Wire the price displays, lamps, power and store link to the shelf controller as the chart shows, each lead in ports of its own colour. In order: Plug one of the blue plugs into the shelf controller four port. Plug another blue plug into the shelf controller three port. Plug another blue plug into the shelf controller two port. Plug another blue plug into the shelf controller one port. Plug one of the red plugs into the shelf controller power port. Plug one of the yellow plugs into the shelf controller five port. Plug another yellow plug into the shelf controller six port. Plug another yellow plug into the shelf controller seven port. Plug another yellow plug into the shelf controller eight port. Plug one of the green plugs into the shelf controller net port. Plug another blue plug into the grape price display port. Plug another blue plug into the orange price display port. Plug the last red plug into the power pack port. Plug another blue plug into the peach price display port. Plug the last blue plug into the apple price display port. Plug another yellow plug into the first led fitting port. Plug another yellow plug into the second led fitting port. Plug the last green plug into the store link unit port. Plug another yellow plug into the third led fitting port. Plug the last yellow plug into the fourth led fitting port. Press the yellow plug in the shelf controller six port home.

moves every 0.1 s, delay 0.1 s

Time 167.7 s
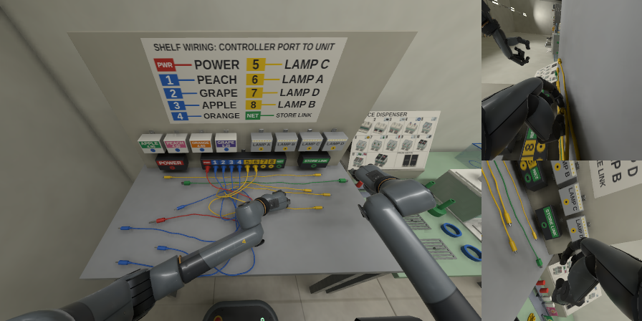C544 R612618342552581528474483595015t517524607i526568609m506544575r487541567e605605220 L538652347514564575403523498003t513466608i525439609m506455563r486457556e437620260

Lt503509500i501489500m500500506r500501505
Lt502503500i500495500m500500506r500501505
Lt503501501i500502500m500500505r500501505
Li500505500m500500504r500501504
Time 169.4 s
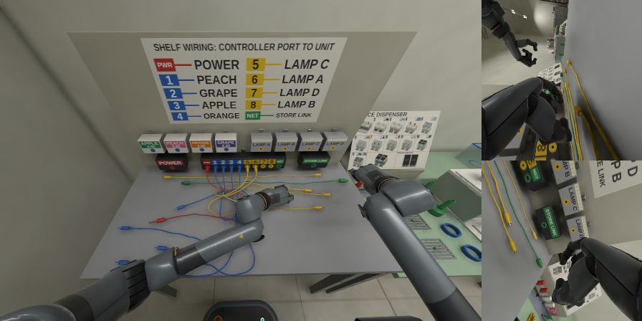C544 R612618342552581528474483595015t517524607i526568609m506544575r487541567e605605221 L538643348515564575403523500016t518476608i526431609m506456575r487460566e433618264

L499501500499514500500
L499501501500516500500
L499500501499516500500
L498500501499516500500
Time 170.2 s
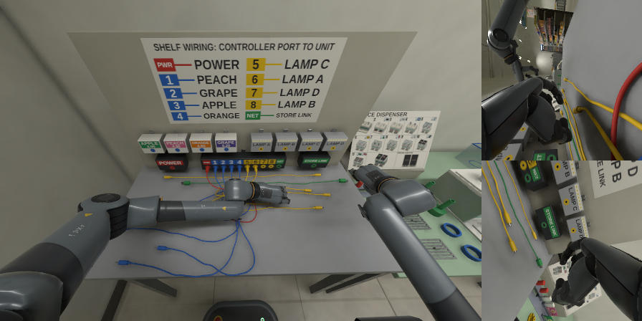C544 R612618342552581528474483595015t517524607i526568609m506544575r487541567e605605220 L539644347546564561412523541016t518476608i526431609m506456575r487460566e420589293

L498500502500507500500
L499500500500504500500
hold
hold
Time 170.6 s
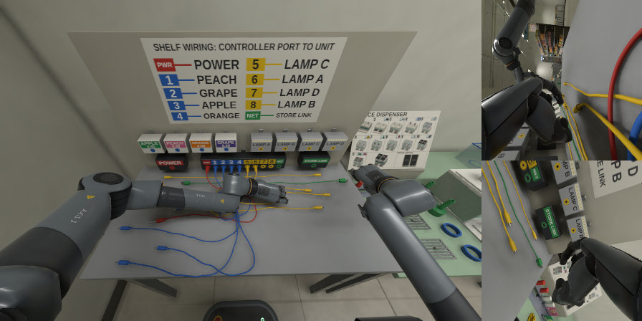C544 R612618342552581528474483595015t517524607i526568609m506544575r487541567e605605220 L538644347553564555418523552016t518476608i526431609m506456575r487460566e422578300

hold
hold
L499506498500503500500
L499513497500505500500
L499516498499504500500
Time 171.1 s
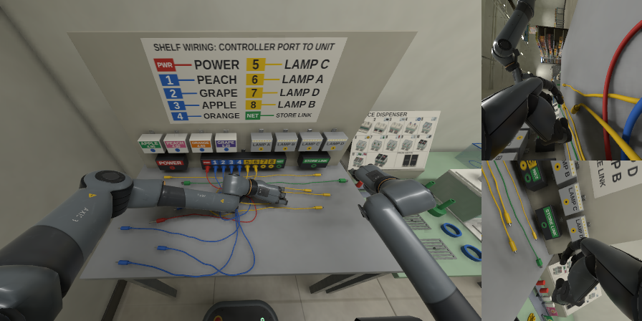C544 R612618342552581528474483595015t517524607i526568609m506544575r487541567e605605220 L538646347555564554419523554016t518476608i526431609m506456575r487460566e423577300

L500515499
L500511499
L500508499
L500504500
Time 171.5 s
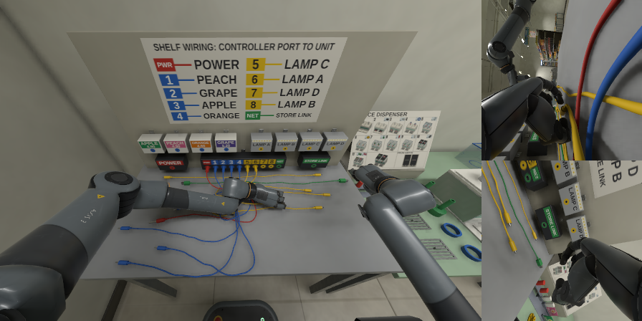C544 R612618342552581528474483595015t517524607i526568609m506544575r487541567e605605220 L538651346556565552421524556016t517476608i526431609m506456575r487460566e426578301

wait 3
L500502500500500500500
Lt502501501
hold
hold
Lt501496500i499505500
hold
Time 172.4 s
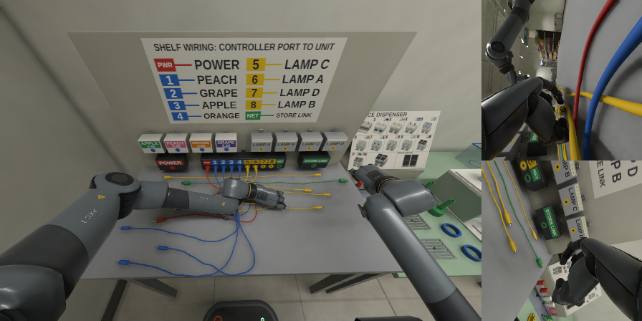C544 R612618342552581528474483595015t517524607i526568609m506544575r487541567e605605221 L538652346556565552421523556015t516475607i526431609m506456575r487460566e426578301

Lt501496500i499505500
Li499505500
Lt501498500i499505500
Lt501498500i499505500
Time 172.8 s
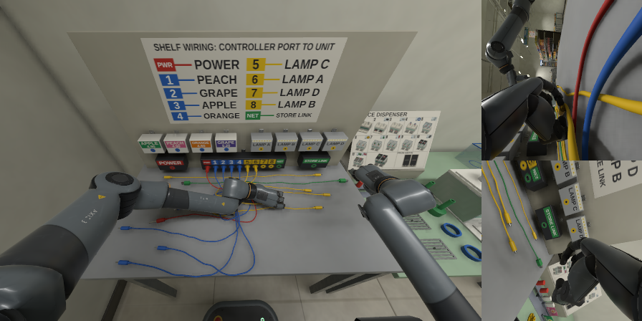C544 R612618342552581528474483595015t517524607i526568609m506544575r487541567e605605220 L538652346556565552421523556009t516472607i525437609m506456575r487460566e426578301

Lt501497500i500505500
L499502500t500497500i499505500
Lt500497500i499505500
Lt501497499i500504498
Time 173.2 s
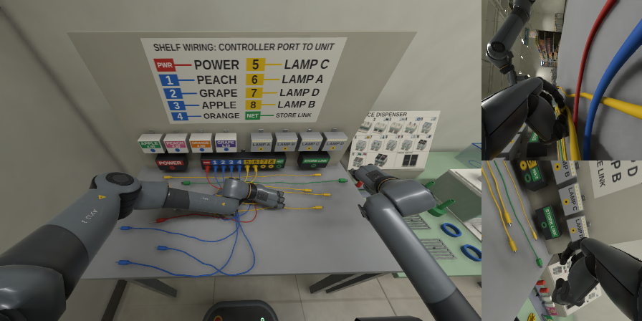C544 R612618342552581528474483595015t517524607i526568609m506544575r487541567e605605221 L539652346556565552421524556004t517469607i525442609m506456575r487460566e426579301

Lt502490495i499510493m500500498r500500498
Lt503483490i499517487m500500497r500500497
L499501501t503482490i499518487m500500497r500500497
L499497501t503480490i498520486m500500497r500500497
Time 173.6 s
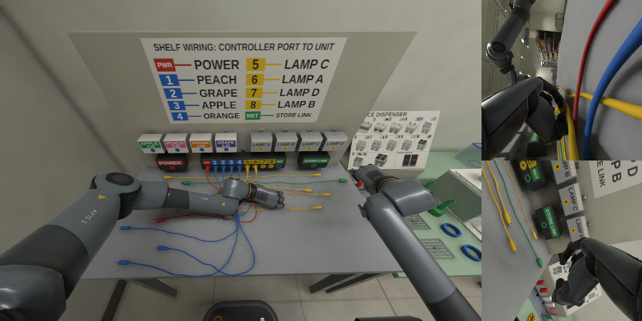C544 R612618342552581528474483595015t517524607i526568609m506544575r487541567e605605221 L539652346556564552421524556001t517467607i525444609m506456573r487460565e426579301

L499493500m500500497r500500497
L500489500t504484493i499517488m500500497r500500497
L500491500t504489495i499513491m500500497r500500497
Lt504492497i499510493m500500497
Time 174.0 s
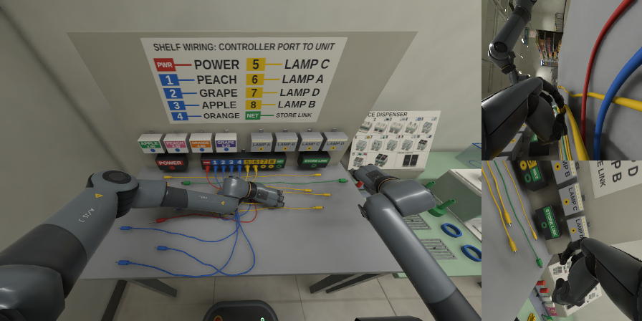C544 R612618342552581528474483595015t517524607i526568609m506544575r487541567e605605220 L538649346556565552421524556000t515466607i525444610m506456569r487460561e425577301

L500499500m500500497r500499497
Lm500500497
hold
Lm500499498r500499499
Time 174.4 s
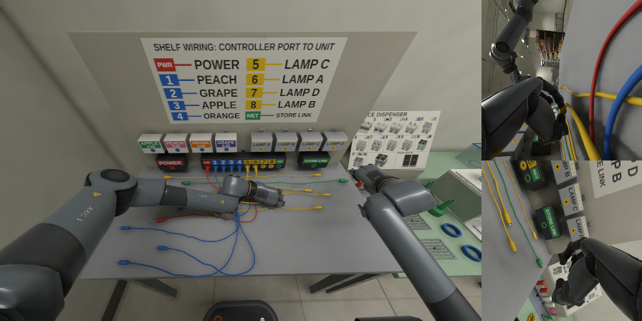C544 R612618342552581528474483595015t517524607i526568609m506544575r487541567e605605220 L538648346556565552421524556000t516467607i525444610m506456565r487459558e425576301

hold
hold
L500492500
L500483500
L500472500500499501500
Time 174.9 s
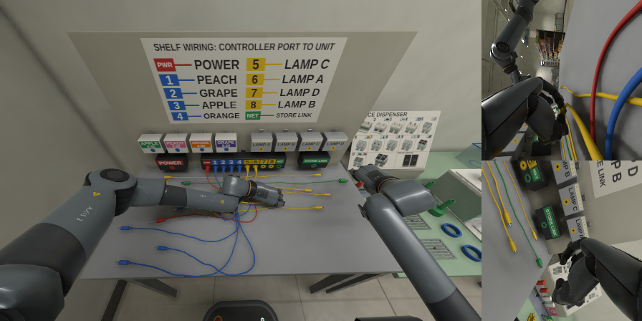C544 R612618342552581528474483595015t517524607i526568609m506544575r487541567e605605220 L538647346556565552421524556001t516467607i525444610m506455563r486458556e424575301

L500465501501498502500
L498469503502494504500
L497478505503490507500
L495488508504486511500t503490496i499511492r500499500
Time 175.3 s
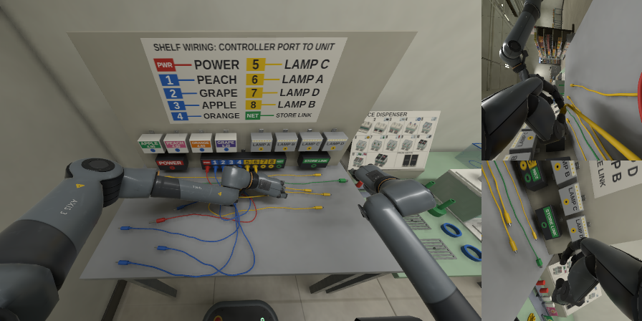C544 R612618342552581528474483595015t517524607i526568609m506544575r487541567e605605220 L538634347551566555417520553001t516467607i525444610m506455563r486458556e419569302

L493496510506483514500t502491497i499510493
L492502512507481515500t503489495i499512491
L493504513507479515500t503487494i499514490
L493505514507478516500t504485493i499516489
